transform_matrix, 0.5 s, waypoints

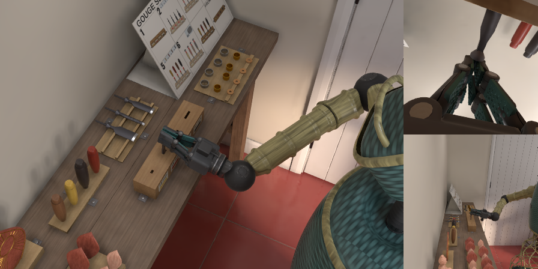R 685 20 141, 90 37 21, -38 92 0, 5. Base. Camera -61 630 1497, 41 -41 -81, -68 -74 3
matrix: 0.194 -0.384 0.903 0.685 0.084 0.923 0.375 0.020 -0.977 0.003 0.211 0.141; gripper: 0.005
base: 0.000 0.000 0.000

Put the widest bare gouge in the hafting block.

matrix: 0.186 -0.384 0.905 0.686 0.088 0.923 0.374 0.020 -0.979 0.010 0.206 0.146; gripper: 0.030
